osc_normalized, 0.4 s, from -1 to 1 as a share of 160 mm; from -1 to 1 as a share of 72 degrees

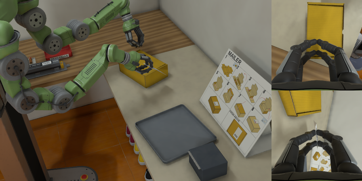R 599 172 176, 68 40 -62, 53 32 79, 0, tips 18 -7 145, 18 5 145, -18 7 146, -18 -5 146. L 560 447 149, 27 -38 -89, -81 -58 0, 0, tips 19 6 146, 18 -7 146, -18 -8 146, -18 5 146. Base. Camera 563 -1337 1134, -2 81 -59, 99 -5 -10

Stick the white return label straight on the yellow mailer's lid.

[-0.087, 0.572, 0.001, 0.003, 0.003, 0.034, 1.00, 0.000, 0.000, 0.000, 0.000, 0.000, 0.000, 0.000, 0.000, 0.000, 0.000, 0.000, 0.000, 0.000, 0.000, 0.000, 0.000, 0.000, 0.000, 1.00, 0.000, 0.000, 0.000, 0.000, 0.000, 0.000, 0.000, 0.000, 0.000, 0.000, 0.000, 0.000, 0.000, 0.000, 0.000]
